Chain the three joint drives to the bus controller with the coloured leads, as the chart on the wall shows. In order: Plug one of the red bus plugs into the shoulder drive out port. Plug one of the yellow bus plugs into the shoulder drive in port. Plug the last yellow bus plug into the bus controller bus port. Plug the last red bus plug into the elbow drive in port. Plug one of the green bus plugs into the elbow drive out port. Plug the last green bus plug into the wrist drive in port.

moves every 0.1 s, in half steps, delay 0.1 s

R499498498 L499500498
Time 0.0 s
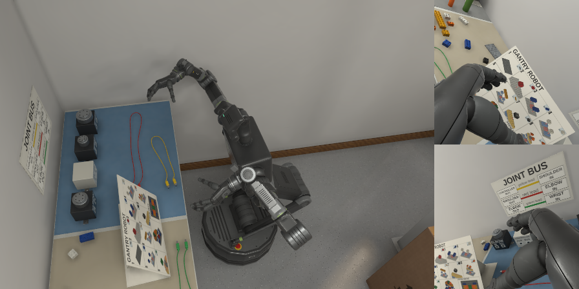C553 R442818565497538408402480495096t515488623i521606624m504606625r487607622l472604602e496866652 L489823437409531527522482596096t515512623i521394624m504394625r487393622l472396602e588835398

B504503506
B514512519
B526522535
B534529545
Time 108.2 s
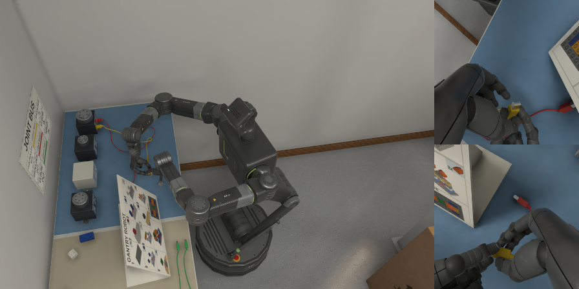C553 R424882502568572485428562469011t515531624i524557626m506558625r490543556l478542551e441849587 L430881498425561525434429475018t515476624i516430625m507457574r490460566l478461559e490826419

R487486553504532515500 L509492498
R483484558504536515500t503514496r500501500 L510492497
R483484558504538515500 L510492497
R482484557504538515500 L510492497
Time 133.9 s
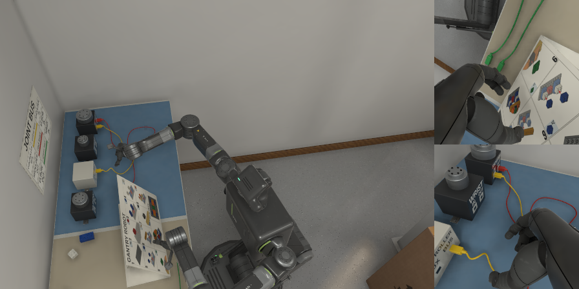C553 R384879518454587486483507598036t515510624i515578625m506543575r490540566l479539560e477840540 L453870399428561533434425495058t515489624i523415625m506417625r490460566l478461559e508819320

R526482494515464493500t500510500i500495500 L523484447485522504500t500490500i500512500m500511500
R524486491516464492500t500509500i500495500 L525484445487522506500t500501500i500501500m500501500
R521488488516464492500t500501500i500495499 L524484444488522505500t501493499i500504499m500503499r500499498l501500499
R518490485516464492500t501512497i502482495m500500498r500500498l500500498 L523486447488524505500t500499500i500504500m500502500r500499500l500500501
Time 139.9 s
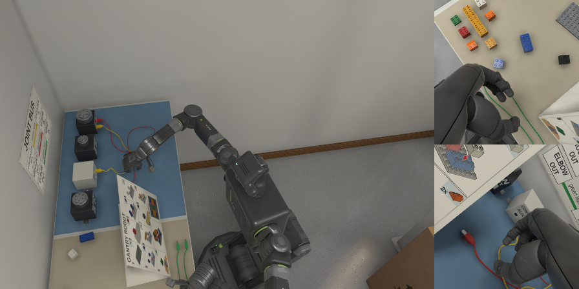C553 R408874497496597523405504468015t515526624i515567625m506544575r490541566l478539560e478840557 L474852350466576555505443582031t515476624i523430625m506430625r490459566l479461560e557822305

R496498451500496500500 B495486492
R498498447 B496485491
R498498447500496500500 B496485490
R496500446500496500500 B495485490
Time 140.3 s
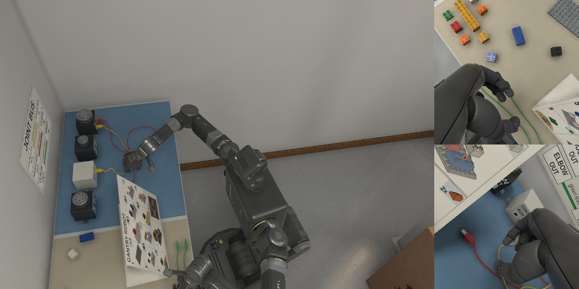C553 R408874497496597523405504468015t515526624i515567625m506544575r490541566l478539560e473843560 L472852359467576556507443582031t515476624i523430625m506430625r490459566l479461560e553822312

R496498446500496500500 B495484491
R498496442500496500500 L503498500 B495483491
R497498443498496501500 B495484490
R497500443500496500500 B495484490
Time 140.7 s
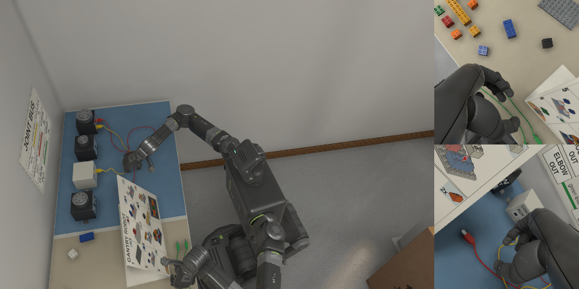C553 R408874497497597523405504469015t515526624i515567625m506544575r490541566l478539560e469845562 L469852368469576557509443582031t515476624i523430625m506430625r490459566l479461560e549822319

R498498442500496500500 B495483490
R498498439500496500500 B494483490
R497498440498496501500 B494483489
R498498442500496503500 B495483490
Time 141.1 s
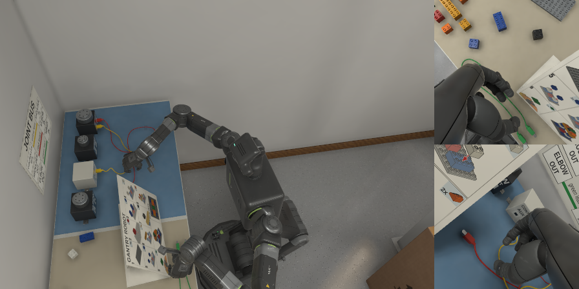C553 R408874497497597523405504469015t515526624i515567625m506544575r490541566l478539560e465847564 L466852378471576558512443581031t515476624i523430625m506430625r490459566l479461560e545822326

R497496440501494502500 B495482490
R495498441 B495483490
R497498443500496500500 B495483489
R498498439500496500500 B494483489
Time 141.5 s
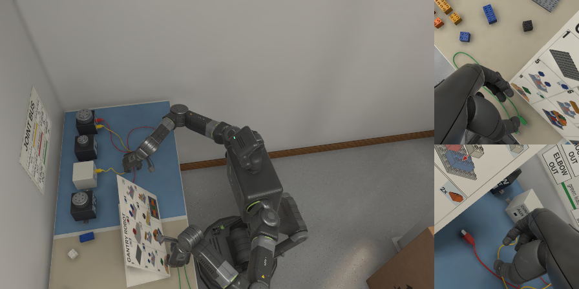C553 R408874497496597523405504469015t515526624i515567625m506544575r490541566l478539560e461847565 L464852388472576559514443581031t515476624i523430625m506430625r490459566l479461560e541822334

R500498440500496500500 B494483490
R499498443498496501500 B495483490
R498498444498496501500 B495483490
R495498444500496500500 B495483490
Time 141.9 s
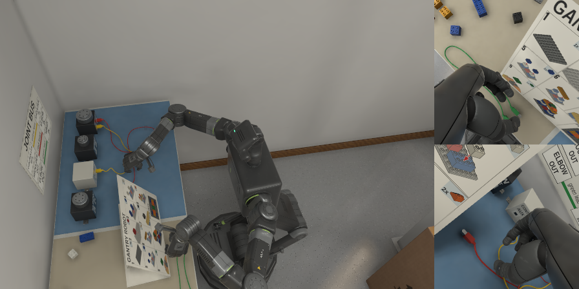C553 R409874497496597523405504469015t515526624i515567625m506544575r490541566l478539560e459848566 L462852398474576560517443580031t515476624i523430625m506430625r490459566l479461560e537822342

R497498443500496500500 B495484490
R498496444500496500500 B495484490
R498498444498496501500 B495484491
R499496449498496501500 B495484491
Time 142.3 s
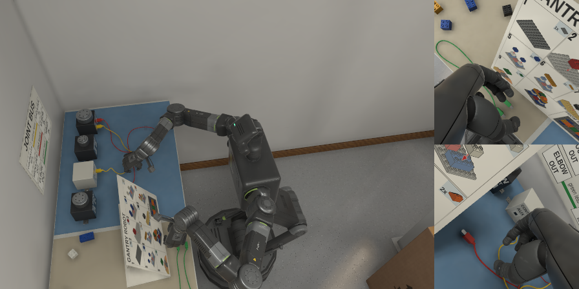C553 R408874497497597523405504469015t515526624i515567625m506544575r490541566l478539560e458847566 L460852408476576560519443580031t515476624i523430625m506430625r490459566l479461560e534822350

R497498450500496500500 B495485491
R499498452500496500500 B496486491
R499498452500496500500e488504455 B496486492
R497498453498496501500 B496486492
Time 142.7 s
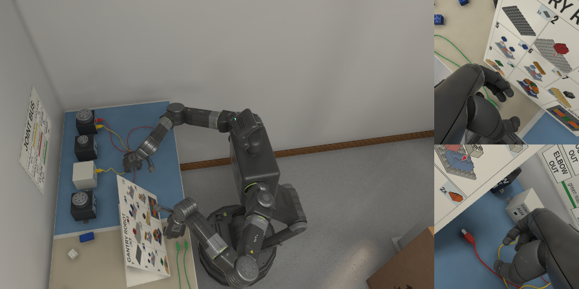C553 R408874497497597523405504469015t515526624i515567625m506544575r490541566l478539560e458846566 L459852417478576561521443579031t515476624i523430625m506430625r490459566l479461560e531822357

R498498454498496501500 B496487492
R499498459 B496487492
R499498459500496500500 B496488493
R498498463 B496489493
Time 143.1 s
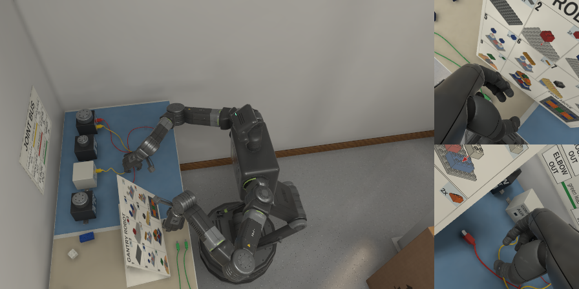C553 R408874497497597522405504469015t515526624i515567625m506544575r490541566l478539560e458847566 L458852425479576562523443579031t515476624i523430625m506430625r490459566l479461560e528822363

R498498463500496500500 B496489493
R499498464 B497489494
R500498469 B497490494
R498498473498498501500 B497491494
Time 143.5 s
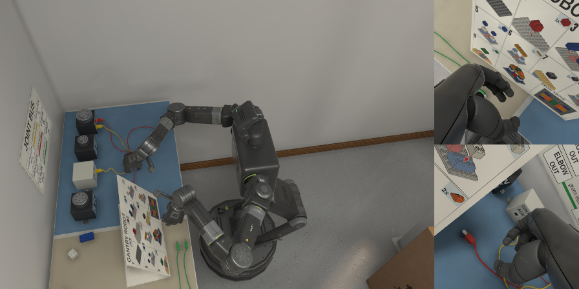C553 R408874497497597523405504469015t515526624i515567625m506544575r490541566l478539560e459846566 L457852432480576562525443578031t515476624i523430625m506430625r490459566l479461560e527822369

R500498472 B497491495
R499496474 B498492496
R501496476500498500500 B498493496
R499498480 B498494496
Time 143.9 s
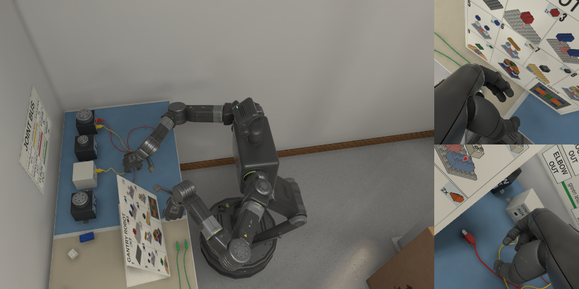C553 R408874497497597522405504469015t515526624i515567625m506544575r490541566l478539560e460845566 L457852437481576562526443578031t515476624i523430625m506430625r490459566l479461560e525822373

R500498482 B498494496
R501498486 B499495497
R501498489498498501500 B499496498
R499498490 B499497498
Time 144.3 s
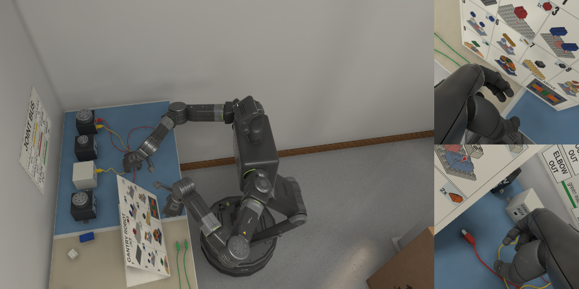C553 R408874497497597523405504470015t515526624i515567625m506544575r490541566l478539560e461844566 L457852441482576562527443577031t515476624i523430625m506430625r490459566l479461560e524822376

R501498492 B499497498
hold
R503498500
R501498502
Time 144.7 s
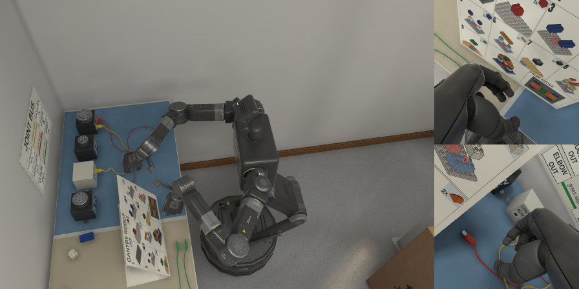C553 R408874497496597522405503469015t515526624i515567625m506544575r490541566l478539560e461844566 L457852443482576562527443577031t515476624i523430625m506430625r490459566l479461560e524822377

hold
hold
hold
R496518498t500501500i500499500
